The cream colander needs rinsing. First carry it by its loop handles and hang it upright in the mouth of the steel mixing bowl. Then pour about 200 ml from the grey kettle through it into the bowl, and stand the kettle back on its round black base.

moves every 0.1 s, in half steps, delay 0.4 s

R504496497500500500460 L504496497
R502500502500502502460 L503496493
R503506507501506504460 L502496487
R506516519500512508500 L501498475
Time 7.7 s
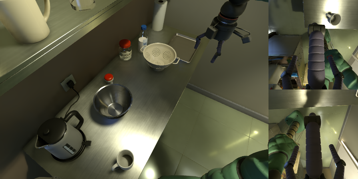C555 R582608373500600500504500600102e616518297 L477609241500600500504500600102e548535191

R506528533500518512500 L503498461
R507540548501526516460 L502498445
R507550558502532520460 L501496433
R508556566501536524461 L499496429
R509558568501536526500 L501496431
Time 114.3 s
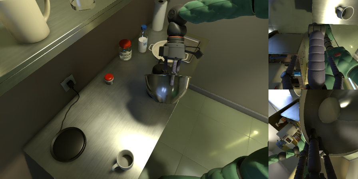C555 R538617340496575434506566575022e595533321 L476608221500600500504500600102e552530179

R504484509492500501500
R503484507494500501500
R503488506496500501500
R505490503
R504492501498500500500
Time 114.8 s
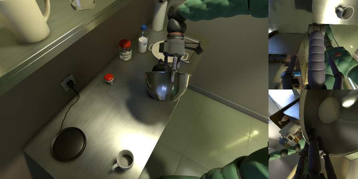C555 R538615342495571430505570571022e594535323 L476608221500600500504500600102e552530179

hold
R502492500
hold
R502492500500500500500
hold
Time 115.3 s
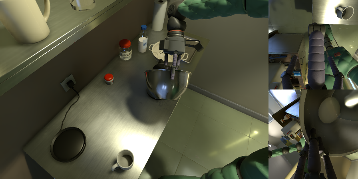C555 R539613343495568427505573568022e593536325 L476608221500600500504500600102e552530179

hold
R504494499500500500500
hold
R504492499
R502492500500500500500
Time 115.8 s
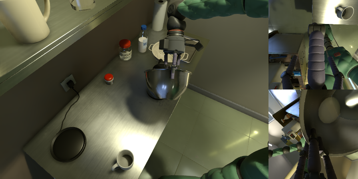C555 R538613344495568427505573568022e593536326 L476608221500600500504500600102e552530179

hold
R502494500
R502494500500500500500
hold
R504492499498500500500
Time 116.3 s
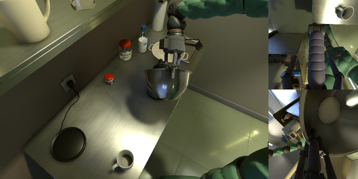C555 R539613344495568426505574567022e593537326 L476608221500600500504500600102e552530179

hold
hold
R502494500
hold
R502492500
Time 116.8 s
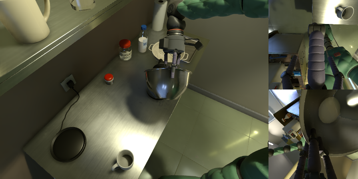C555 R538613344495566425505575566022e593537326 L476608221500600500504500600102e552530179

R504492499
hold
hold
hold
R502494498500500500500
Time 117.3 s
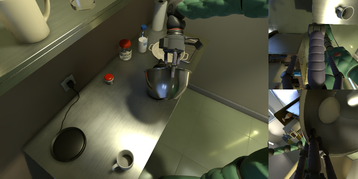C555 R538612345495566425505575566022e592537327 L476608221500600500504500600102e552530179

hold
hold
hold
R504494499500500500500
R504494499498500500500
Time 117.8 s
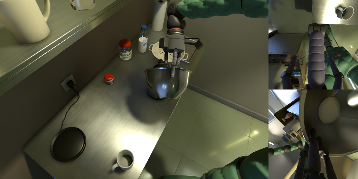C555 R538612345495566425505575566022e592537327 L476608221500600500504500600102e552530179

R504494501
hold
R502492500
R502492500
R504492499500500500500
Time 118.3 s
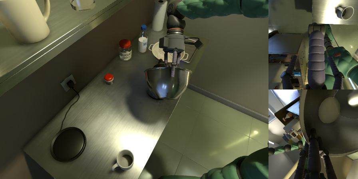C555 R538612345495565424505576565022e592538327 L476608221500600500504500600102e552530179

R504494499
R504494499498500500500
hold
R502494500
R502492500
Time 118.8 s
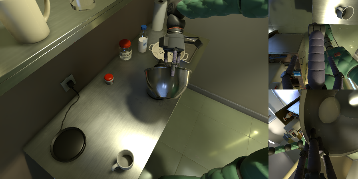C555 R539612346495565424505576565022e592538328 L476608221500600500504500600102e552530179

R502492500500500500500
R504492499
R504494499498500500500
R504494501
hold
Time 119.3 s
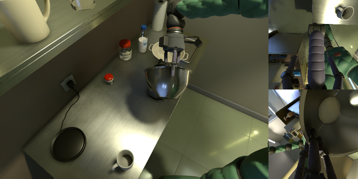C555 R538611346495564423505577564022e592539328 L476608221500600500504500600102e552530179

hold
R502494498
R502492500498500500500
hold
hold
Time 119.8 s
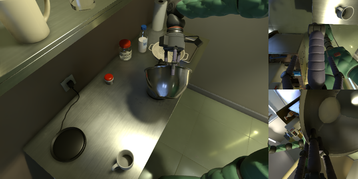C555 R539611347495563423505578563022e592539329 L476608221500600500504500600102e552530179

R504494499
hold
R504492499
R502492500498500500500
hold
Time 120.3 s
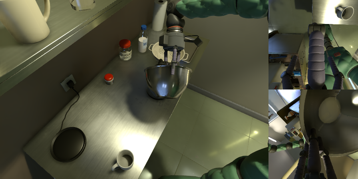C555 R539611347495562422505578562022e591540329 L476608221500600500504500600102e552530179

hold
hold
R504494497
hold
hold
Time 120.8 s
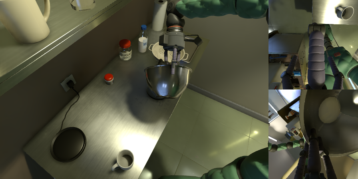C555 R539611347495561421505579561022e591540330 L476608221500600500504500600102e552530179

hold
hold
hold
R504494499
hold
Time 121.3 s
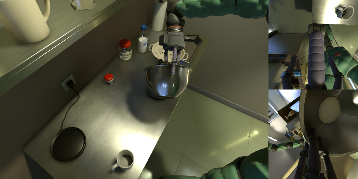C555 R539611347495561421505579561022e591540330 L476608221500600500504500600102e552530179

R502492502498500500500
hold
hold
R504494499
R504494499498500500500
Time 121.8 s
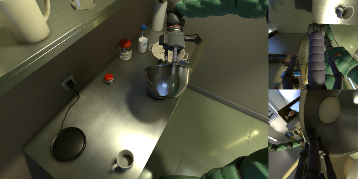C555 R539610347495561421505579561022e591540330 L476608221500600500504500600102e552530179

hold
R504494499
R502494500
R502494502
R502494502498500500500
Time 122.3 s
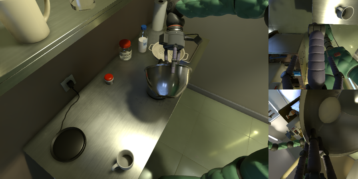C555 R539610348495560420505580560022e591541330 L476608221500600500504500600102e552530179

hold
R504492499
R504492499
R504492499
R504494499498500500500
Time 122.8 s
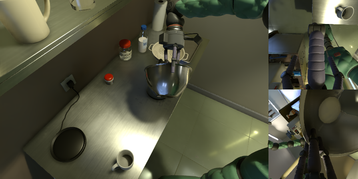C555 R539610349495559419505581559022e590541331 L476608221500600500504500600102e552530179

R504494499
R502494500
R502494500
R502494500
R504494499498500500500
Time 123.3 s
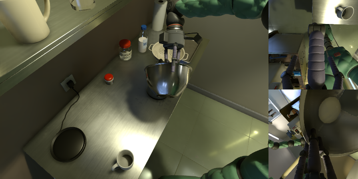C555 R539610349495558419505581558022e590542332 L476608221500600500504500600102e552530179

R504494499
R504494499
R502494500
R502492500498500500500
hold
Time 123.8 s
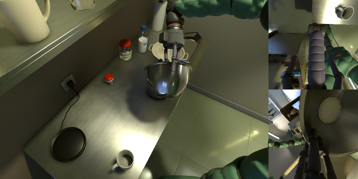C555 R539609350494557418504582557022e590542332 L476608221500600500504500600102e552530179

R504494499
hold
hold
hold
R502494498
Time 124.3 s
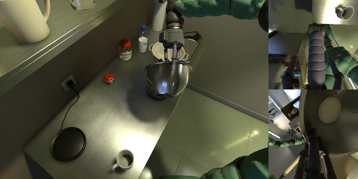C555 R539609350494556417504583556022e590543333 L476608221500600500504500600102e552530179

hold
hold
R503496495
R503496493502500502500
R502498489506500501500
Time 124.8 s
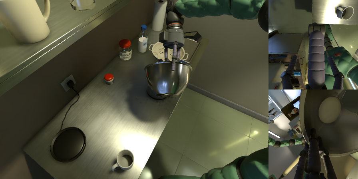C555 R539609350494556417504583556022e590543333 L476608221500600500504500600102e552530179

R503500483510500500500
R502504479512500500500
R502506479512500500500
R502506479512500500500
R501506482512500498500
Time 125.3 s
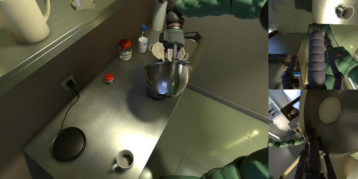C555 R539609349494558419504582558022e590542332 L476608221500600500504500600102e552530179

R501506484510500498500
R502502487508500499500
R502500491
hold
hold
